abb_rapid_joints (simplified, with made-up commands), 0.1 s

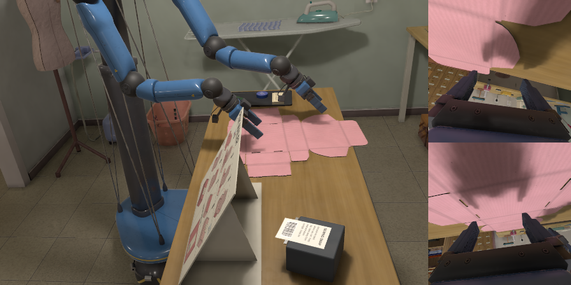R joints -18 13 84 14 -57 -21, 616 11 64, 54 40 -74, -59 81 0, 94. L joints 0 27 64 -26 -56 46, 718 296 65, 56 37 -74, -59 80 -5, 94. Torso joints 770. Base. Camera 1396 -1093 749, -59 65 -48, 77 63 -10
T_ROB_R: MoveAbsJ [-18.4,13.0,83.6,14.3,-56.5,-21.5], v10, fine, tool0;
T_ROB_R: g_MoveTo 93.8;
T_ROB_L: MoveAbsJ [-0.2,26.5,63.7,-26.3,-56.0,45.9], v10, fine, tool0;
T_ROB_L: g_MoveTo 94.0;
Set_torso [770.2];
Set_base [0.0,0.0,0.0];

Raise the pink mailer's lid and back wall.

T_ROB_R: MoveAbsJ [-18.4,13.0,81.8,14.6,-54.7,-22.0], v80, fine, tool0;
T_ROB_L: MoveAbsJ [-0.2,26.9,61.7,-26.9,-54.6,46.9], v80, fine, tool0;
Set_base [0.1,-0.2,0.0];
